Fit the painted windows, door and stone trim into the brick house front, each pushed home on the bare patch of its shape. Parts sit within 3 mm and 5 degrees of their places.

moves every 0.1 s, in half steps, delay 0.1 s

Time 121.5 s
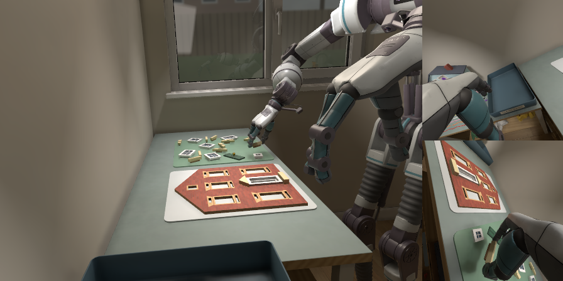C516 R548587563475592530421498439038t521518654i521596655m509555583e619495666 L549532347500600500596500529119t521513652i530370654m506370654e685507353

R506508509534502523500
R506518509534500523500
R506530509532500524500
R506538507522500516500
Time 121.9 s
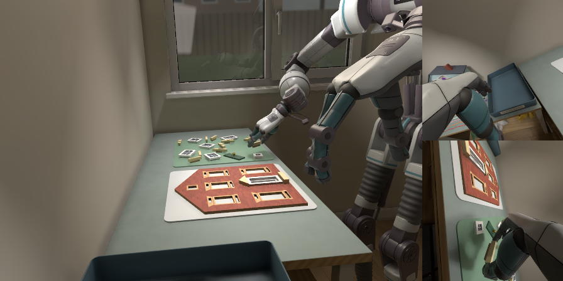C516 R549589565461578549420498439038t521518654i521596655m509555583e621507661 L549532347500600500596500529119t521513652i530370654m506370654e685507353

R503536503512500508500
R500522502507500503500
R500510500
Rt502506499i501494499
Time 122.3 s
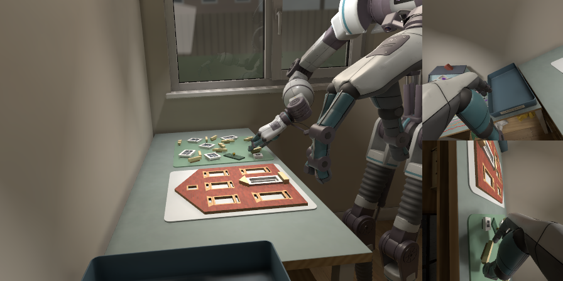C516 R549594566457571555420499440036t521519654i521596655m509555583e624516657 L549532347500600500596500529119t521513652i530370654m506370654e685507353

hold
hold
R497500505495500497500
R495498507490502494500
R495500507
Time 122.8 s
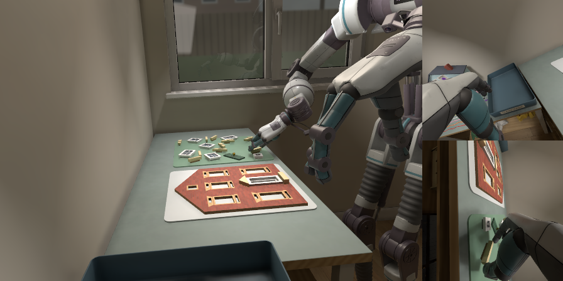C516 R549594566457572555420499440035t521519653i521595654m509555583e624515657 L549532347500600500596500529119t521513652i530370654m506370654e685507353

R499506504497500497500
R500510502
R502510500
hold
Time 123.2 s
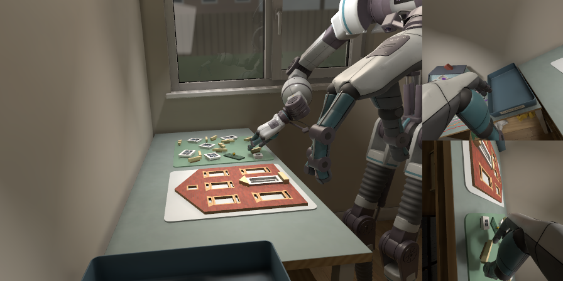C516 R549594567459574553420498440033t520521653i521594654m509555583e624513659 L549532347500600500596500529119t521513652i530370654m506370654e685507353

Rt502503500i500497500
Rt501501500i500499500
Rt501500500i501500500
Rt500499500i500500499
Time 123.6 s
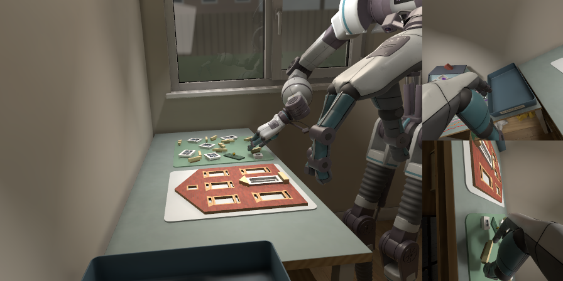C516 R549594567459574553420498440035t520520653i521595654m509555583e624513658 L549532347500600500596500529119t521513652i530370654m506370654e685507353

R500504500i500499500
Rt501500500i500499500
Rt501498500i500502500
Rt501494500i500507500m500500503
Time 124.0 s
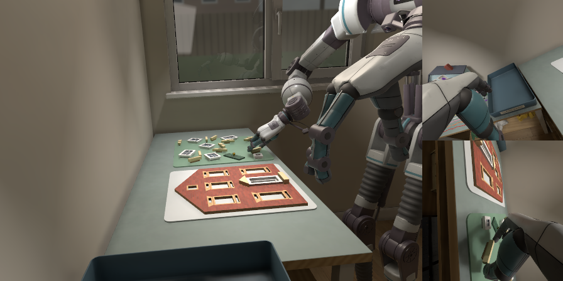C516 R549595567459574553420499440038t520518653i521597654m509555583e624514658 L549532347500600500596500529119t521513652i530370654m506370654e684507353

Rt501489500i500512500m500500506
Rt501491500i500509500m500500507
Rt501496500m500500506
Rm500500504
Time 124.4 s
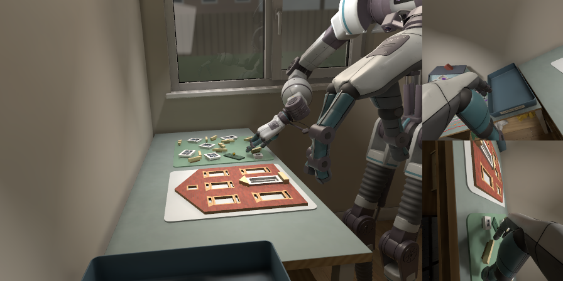C516 R549595567459575553420499440052t521509653i521608654m509554588e624514658 L549532347500600500596500529119t521513652i530370654m506370654e685507353

Ri500499500
hold
Rm500500501
hold
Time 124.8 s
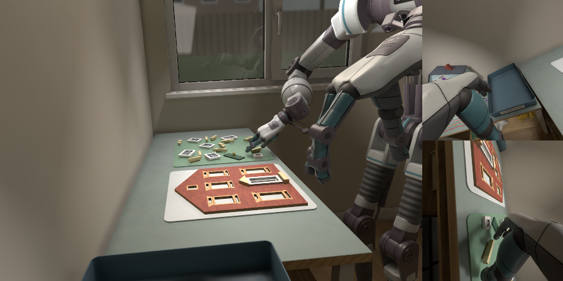C516 R549595567459575553420499440053t521508653i521608654m509554592e624514658 L549532347500600500596500529119t521513652i530370654m506370654e685507353

hold
hold
hold
R500496500
R500490500
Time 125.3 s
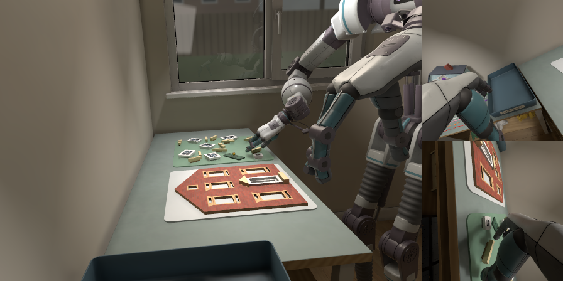C516 R549595567459575553420499440053t521508653i521608654m509554593e624514658 L549532347500600500596500529119t521513652i530370654m506370654e685507353

R500472500e490480508
R500458500498500498500
R497462503488500492500
R499480504480500482500
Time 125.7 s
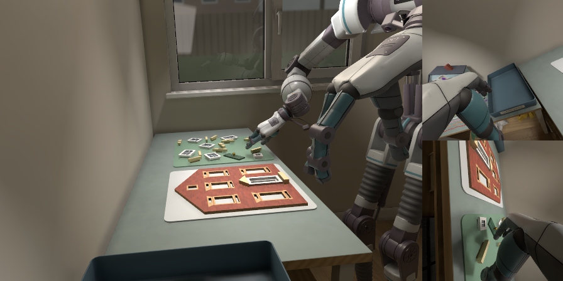C516 R549589567459575552420498440053t521508653i521608654m509554593e622510660 L549531347500600500596500529119t521513652i530370654m506370654e685507353

R497490507475500479500
R495490505472500477500
R497492507471500478500
R495492505471500478500
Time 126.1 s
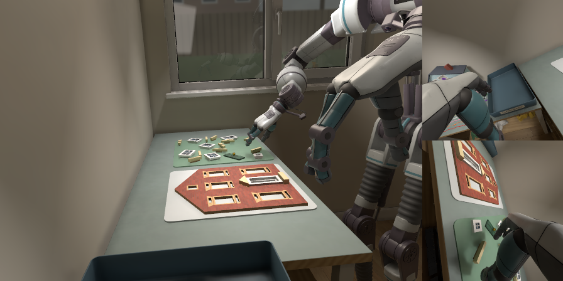C516 R549587567470587539420499440053t522508653i521608654m509554593e620498665 L549532347500600500596500529119t521513652i530370654m506370654e685507353

R497494505472500477500
R497492505472500477500
R495492507473500479500
R493494508471500480500
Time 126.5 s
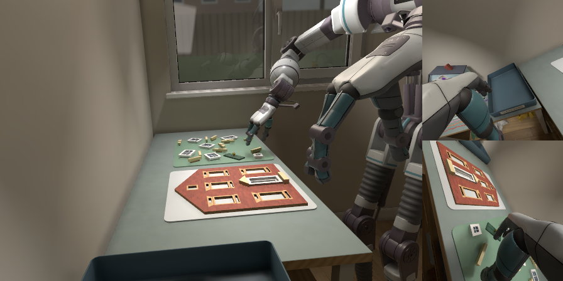C516 R549586568484596522420500440053t522508653i521608654m509554593e618485669 L549532347500600500596500529119t521513652i530370654m506370654e685507353

R495494507471500478500
R495494507473502479500
R497496505483502487500
hold
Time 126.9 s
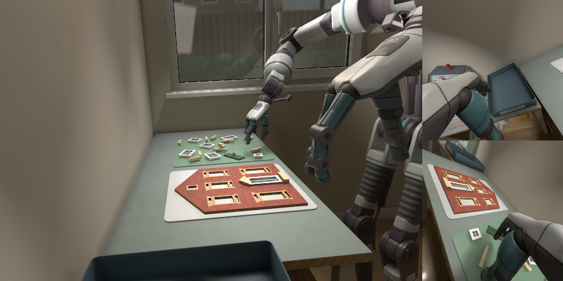C516 R548584568498600502419500441053t522508653i521608654m509554593e617473672 L549532347500600500596500529119t521513652i530370654m506370654e685507353

hold
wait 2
Rt500499501i501501501m500500501
R500500500t500495501i502507501m499501514
Rt500487501i505515501m498514539
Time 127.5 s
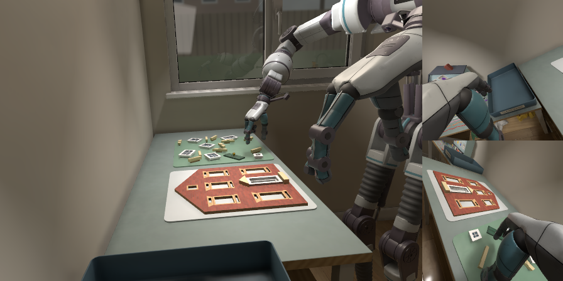C516 R548584568500600499419500441053t522508653i521608654m509554593e617472672 L549532347500600500596500529119t521513652i530370654m506370654e685507353

Rt500483499i507515500m497549556
Rt500484498i507513498m498566546
Ri504507498m499554521
Rm500529503
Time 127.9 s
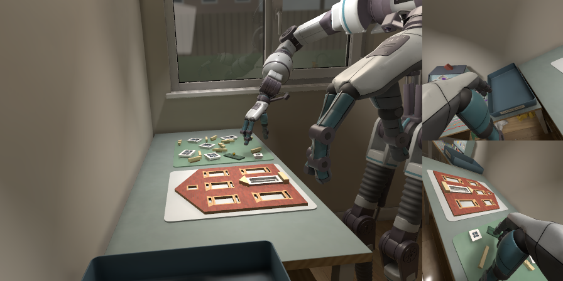C516 R548584568500600500419500441099t521491653i528625655m506596651e617472672 L549532347500600500596500529119t521513652i530370654m506370654e685507353

Rm500515499
Ri500501500
hold
R500500500500502498500m500502500
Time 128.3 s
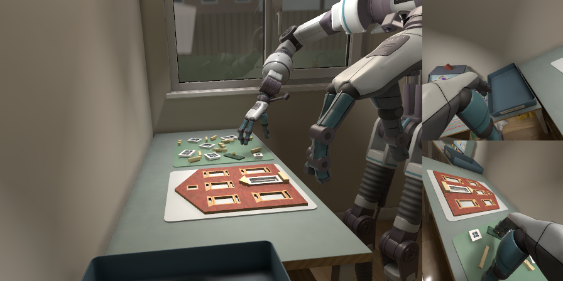C516 R548584568500600500419500441119t521487652i530630653m506628654e617472672 L549532347500600500596500529119t521513652i530370654m506370654e685507353

R500500500500508498500
R500502500500516500500t500507501i500497501m500496500
R502502500500524500500t500511501i500493501m500492500
R502504500500530500500t500513501i500490501m500489500
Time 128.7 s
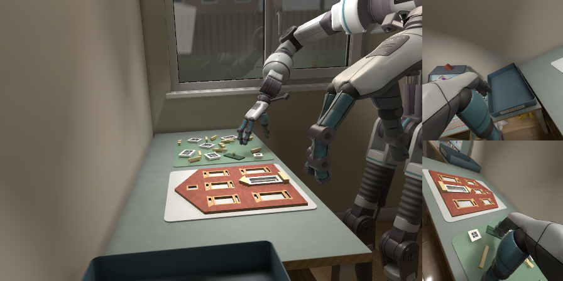C516 R548584568500600499416500446119t521488652i530629654m506629654e617473672 L549532347500600500596500529119t521513652i530370654m506370654e685507353

R502502500500536500500t500511500i500490500m500489500
R502504500500540502500t500511500i500490500m500489500
R502504500500540502500t500511500i500490500m500489500
R500504500502540500500t500511500i500490500m500489500
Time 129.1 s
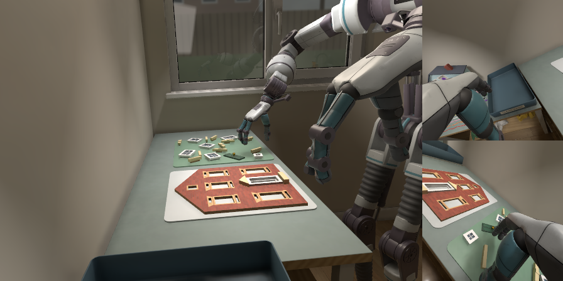C516 R549585568500600499405500468092t522504653i530616655m506616654e619479671 L549532347500600500596500529119t521513652i530370654m506370654e685507353

R502502500502540500500t500511500i500489500m500489500
R502502498502540500500t500511500i500489500m500489500e505554487
R502502500500540502500t500510500i500489500m500489500
R500504500500540500500t500508500i500489500m500489500
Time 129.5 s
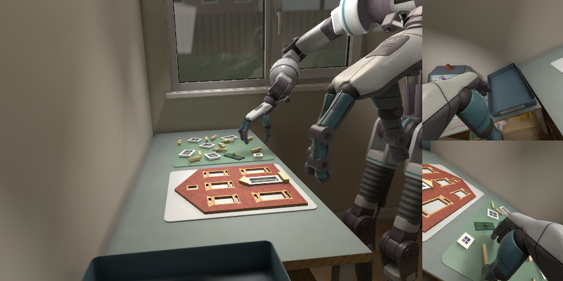C516 R549586568500600499400500496065t522517653i530602655m506602654e621489669 L549532347500600500596500529119t521513652i530370654m506370654e685507353

R500502500502540500500t500508500i500489500m500489500
R502504500502540500500t500508500i500489500m500489500
R502504500502540500500t500509500i500489500m500489500
R502504500502540500500t500510500m500494500
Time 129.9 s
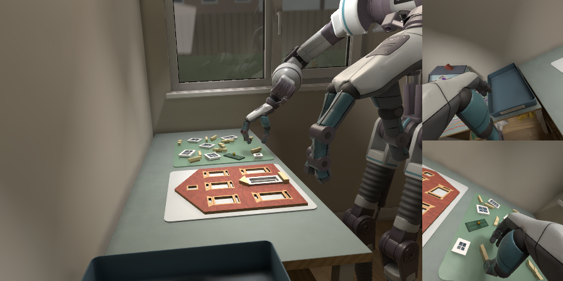C516 R549586568500600499403500524041t522527653i529589655m506588655e622501665 L549532347500600500596500529119t521513652i530370654m506370654e685507353

R502502498502540500500t500508500i500494500m500495500
R502504498502540500500t500504500i500495500m500496500e500562463
R500504500502540500500t500499500i500498500m500499500
R500504500502540500500t500504499i500496499m500498499
